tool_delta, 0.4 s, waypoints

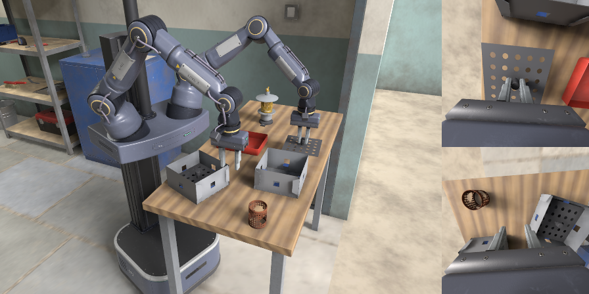R 15 584 918, 0 100 1, -91 0 41, 40. L 325 665 1219, 0 100 0, -93 0 36, 17. Base. Camera 742, -1 49 87, 100 3 0

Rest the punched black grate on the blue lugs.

R500500500500499500500 L568514448501500500483 B500500500
